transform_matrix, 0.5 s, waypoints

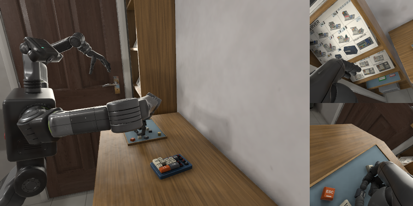R 472 -122 9, 0 0 -100, -14 99 0, 5, tips 18 32 107, 19 60 108, 7 43 70, -10 40 61, -21 39 55. L 407 274 310, 0 0 -100, -100 0 0, 96, tips 15 12 123, 21 -106 124, 4 -106 125, -13 -107 122, -28 -104 102. Base. Camera 118 -959 451, 46 84 -29, 87 -49 -5
right matrix: -0.991 -0.137 -0.001 0.472 -0.137 0.991 0.001 -0.122 0.001 0.001 -1.000 0.009; gripper: 0.005; thumb: 0.018 0.032 0.107; index: 0.019 0.060 0.108; middle: 0.007 0.043 0.070; ring: -0.010 0.040 0.061; little: -0.021 0.039 0.055
left matrix: 0.001 -1.000 -0.001 0.407 -1.000 -0.001 -0.002 0.274 0.002 0.001 -1.000 0.310; gripper: 0.096; thumb: 0.015 0.012 0.123; index: 0.021 -0.106 0.124; middle: 0.004 -0.106 0.125; ring: -0.013 -0.107 0.122; little: -0.028 -0.104 0.102
base: 0.000 0.000 0.000

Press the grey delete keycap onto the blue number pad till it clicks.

right matrix: -0.993 -0.115 -0.002 0.472 -0.115 0.993 0.001 -0.124 0.002 0.001 -1.000 0.027; gripper: 0.000; thumb: 0.019 0.043 0.102; index: 0.020 0.049 0.103; middle: 0.007 0.043 0.064; ring: -0.010 0.041 0.057; little: -0.021 0.040 0.052
left matrix: 0.001 -1.000 0.000 0.407 -1.000 -0.001 -0.002 0.274 0.002 0.000 -1.000 0.310
